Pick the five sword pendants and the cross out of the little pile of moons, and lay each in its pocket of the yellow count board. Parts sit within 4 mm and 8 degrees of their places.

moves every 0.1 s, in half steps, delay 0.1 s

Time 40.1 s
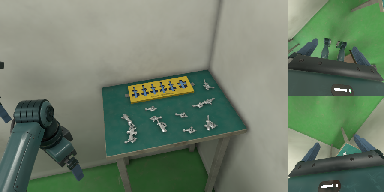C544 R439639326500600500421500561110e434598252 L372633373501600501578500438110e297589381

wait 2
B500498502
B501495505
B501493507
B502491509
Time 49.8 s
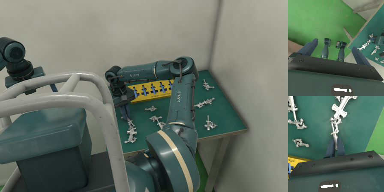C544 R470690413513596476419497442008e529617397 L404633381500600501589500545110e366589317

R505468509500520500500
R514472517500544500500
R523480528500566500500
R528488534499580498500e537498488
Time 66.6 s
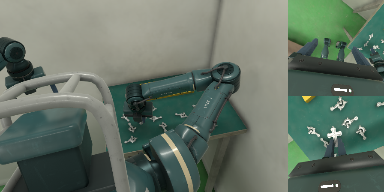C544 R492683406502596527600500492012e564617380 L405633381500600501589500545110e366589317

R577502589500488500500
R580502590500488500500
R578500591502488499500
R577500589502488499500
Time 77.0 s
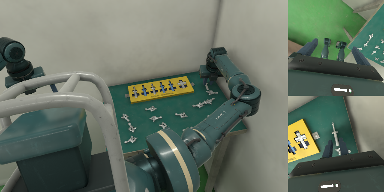C544 R571688461498596528600501504022e574629371 L404633381500600501589500545110e366589317

R502522499503498500500
R502518499
R500512500
R500508500
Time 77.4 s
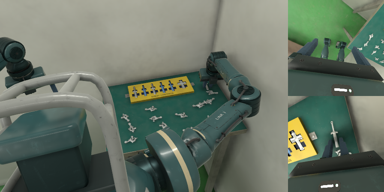C544 R571693461497596529600501505022e574630371 L405633381500600501589500545110e366589317

R500504500
hold
R500500500500500500478
hold
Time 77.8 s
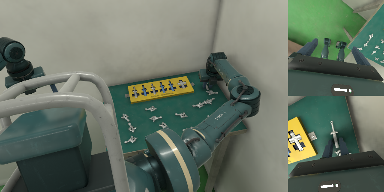C544 R571693461498596529600501505016e574630371 L404633381500600501589500545110e366589317

hold
hold
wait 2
R500492500
R498480501
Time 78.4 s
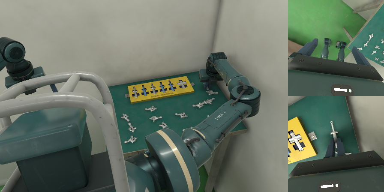C544 R571693461498596529600501505008e574630371 L404633381500600501589500545110e366589317

R490468500
R476462499500498500500
R445466498500494500500
R415476499499492498500
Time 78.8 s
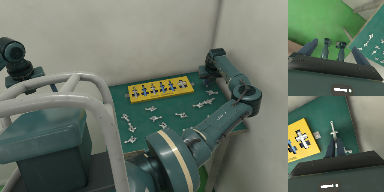C544 R567686461497596529600501506008e575629370 L405633381500600501589500545110e366589317

R395486500497492500500e483484517
R389496499498490501500
R392504497500490500500
R397512496498490501500
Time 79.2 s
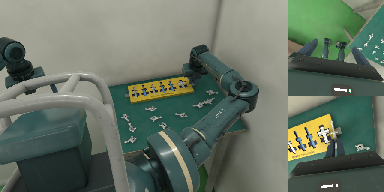C544 R545684461496596528599501513008e571626375 L404633381500600501589500545110e366589317

R413514498498492501500
R432514498500494500500
R459510500
R480506501
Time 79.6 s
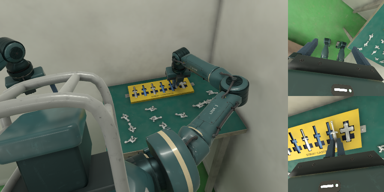C544 R528686460495596527598500518008e566625379 L404633381500600501589500545110e366589317

R493504501
R497504500
R500502500
hold
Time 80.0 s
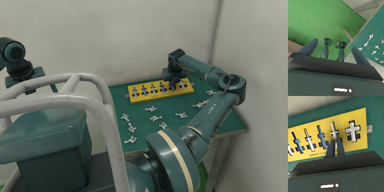C544 R526687460494596527598500518008e565625380 L405633381500600501589500545110e366589317

hold
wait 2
R502506499
R502512499
R502514499
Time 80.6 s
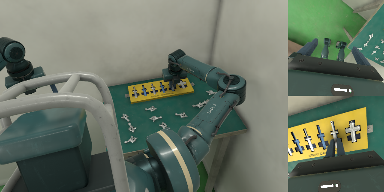C544 R526689460494596527598500518008e565626380 L404633381500600501589500545110e366589317

R500512500
R500510500
R500506500
hold
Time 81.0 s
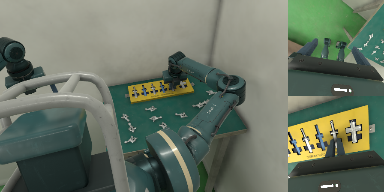C544 R526691460494596527598500518008e565626380 L404633381500600501589500545110e366589317

R500502500498500501510
R500502500498500501505
hold
hold
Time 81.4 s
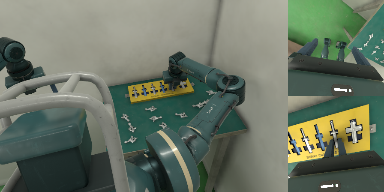C544 R526691460494596527598501518013e565626380 L404633381500600501589500545110e366589317

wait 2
R500492500
R502482499500500500508
R508474494500508500500
R517470483500520500500
R537472463500546500500
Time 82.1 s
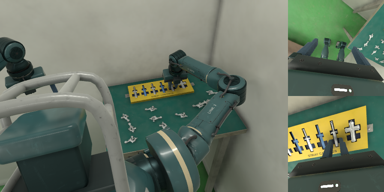C544 R528687459495596527599501514021e567626378 L404633381500600501589500545110e366589317

R557480444500570500500
R571490432500584500500
R575500427499592498500
R576506426499594498500
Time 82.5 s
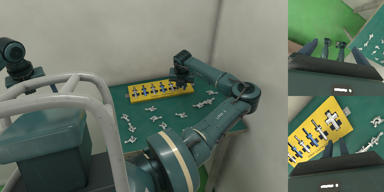C544 R541683447509596526592501462021e577629367 L405633381500600501589500545110e366589317

R573506431499588498500
R562508440497574500500
R545510454498556501500
R529508472500534500500
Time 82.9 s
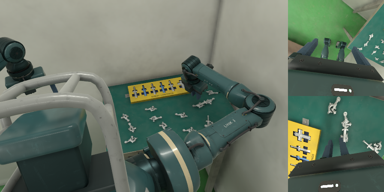C544 R555685433522596516555501417021e582632359 L405633381500600501589500545110e366589317

R514506486499518498500
R505502496
R502502499
hold
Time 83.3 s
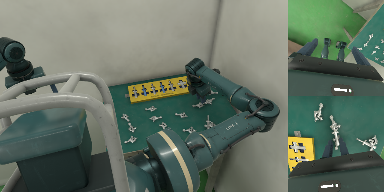C544 R558686430524596513544501410021e582633358 L404633381500600501589500545110e366589317

hold
hold
R500508500
R500516497500502500500
R500522497
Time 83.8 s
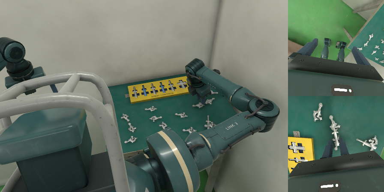C544 R558687430524596513544501410021e582633358 L404633381500600501589500545110e366589317

R502522499
R500516500499500498500
R500512500
hold
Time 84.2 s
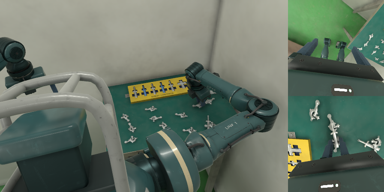C544 R558691430525596512544500410021e582633359 L405633381500600501589500545110e366589317

R500504500
R500502500500500500478
hold
hold
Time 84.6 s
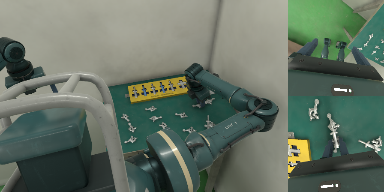C544 R558692430525596512544500410012e582633359 L404633381500600501589500545110e366589317

R500500500
hold
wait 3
R500492500
R498482501500498500500
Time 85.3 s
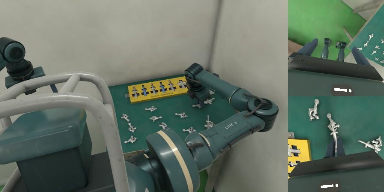C544 R558692430525596512544500410008e582633359 L404633381500600501589500545110e366589317

R491472508500492500500
R477468516500480500500
R448472534500454500500
R417478554501430502500
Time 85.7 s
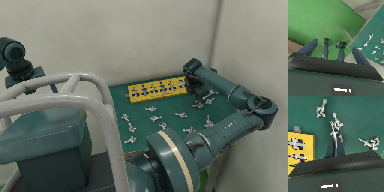C544 R552685434522596516559500419008e581631362 L405633381500600501589500545110e366589317

R401490565501414502500
R397498570501408502500
R396504571501408502500e451478557
R401510565501414502500
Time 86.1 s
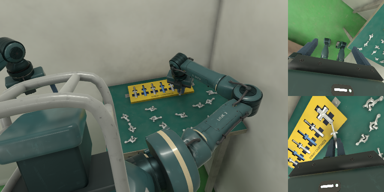C544 R530684448507596526596500473008e571627374 L405633381500600501589500545110e366589317

R416512555503426500500
R437514543501444502500
R461510529501466502500
R482508512500482500500
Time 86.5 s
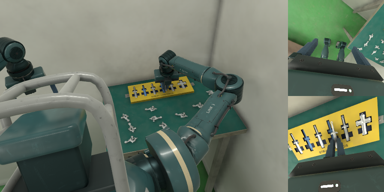C544 R515686457495596527599501516008e563626382 L404633381500600501589500545110e366589317

R495504504
R498502501
hold
hold
hold
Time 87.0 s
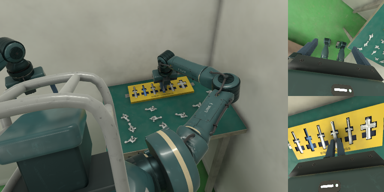C544 R515687458494596527598501519008e562626383 L404633381500600501589500545110e366589317

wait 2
R500506500
R501512502500502500500
R501516502
R500514500
R500510500
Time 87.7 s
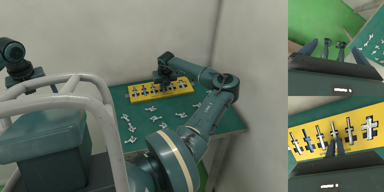C544 R515690458495596527598501518008e562627383 L404633381500600501589500545110e366589317

R500508500
hold
R500502500500500500510
R500500500500500500505
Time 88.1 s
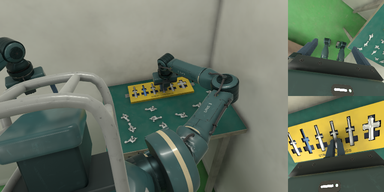C544 R515691458495596527598501518008e561627383 L404633381500600501589500545110e366589317

hold
hold
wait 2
R500492500
R502484499500502500531
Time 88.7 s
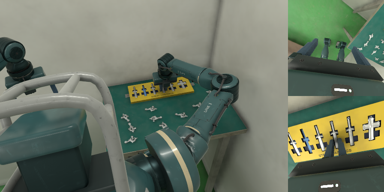C544 R515691458495596527598500518013e561627383 L404633381500600501589500545110e366589317

R507474492500508500500
R517470479497518500500
R538472451493542501500
R559480427490564500500
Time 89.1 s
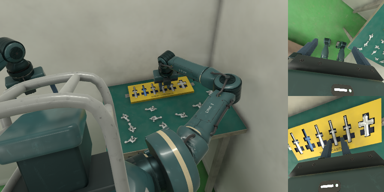C544 R517685455497596526600501507037e566626379 L404633381500600501589500545110e366589317

R573490413488576502500
R580498405488584504500
R579502403488586507500
R579502403488586507500
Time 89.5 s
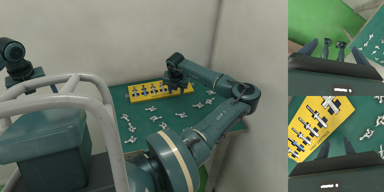C544 R533683436507598517587502451044e578630366 L405633381500600501589500545110e366589317

R580502402488586510500
R580504402489586512500e543538404
R579508403492584512500
R573512408494580512500
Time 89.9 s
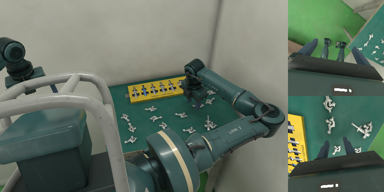C544 R549684418507600506548502412044e586635351 L405633381500600501589500545110e366589317

R563514421495568509500
R549514440496552508500e509530426
R531512465498532504500
R516508482498516501500
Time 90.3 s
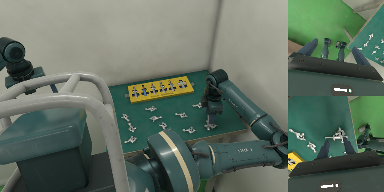C544 R563687400500600501497501400044e590644330 L404633381500600501589500545110e366589317

hold
hold
R500500500500500500500
hold
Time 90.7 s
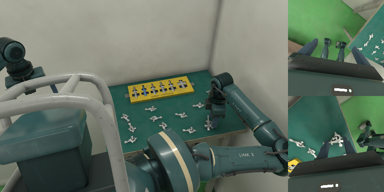C544 R564687399500600501493501400044e590644329 L404633381500600501589500545110e366589317

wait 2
R500508500503500507500
R502516499507500515500
R502520499508500517500
R500522500507500512500
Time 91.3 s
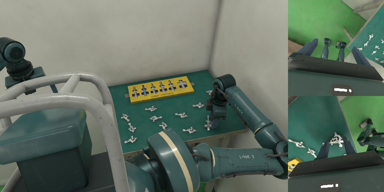C544 R564690399493600504493504400044e590646325 L405633381500600501589500545110e366589317

R500518500
R500510500501502502500
R502506499
R502504499
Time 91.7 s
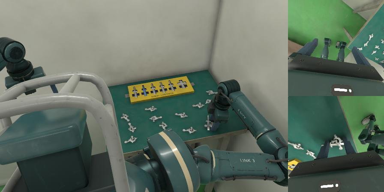C544 R564693399489599507492506401044e590647323 L404633381500600501589500545110e366589317

R500502500
hold
R500500500500498500460
R500500500500498500460
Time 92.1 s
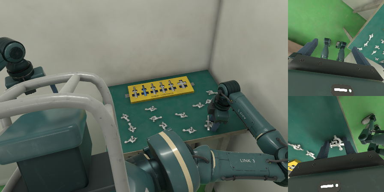C544 R564693399489599507492506401043e590647323 L404633381500600501589500545110e366589317

R500500500500500500461
hold
hold
hold
R500496500
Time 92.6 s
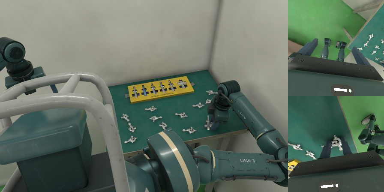C544 R564693399489599506492506400031e590647323 L404633381500600501589500545110e366589317

R500494500
R506492501
R513492500497500497500e500502503
R527496499495500491500e499500508
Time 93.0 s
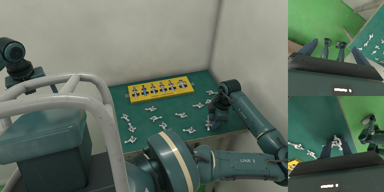C544 R566692399490599506492505400031e590647323 L404633381500600501589500545110e366589317

R537500501494500487500
R538506500494500487500
R534510501495498491500
R521508501498500494500
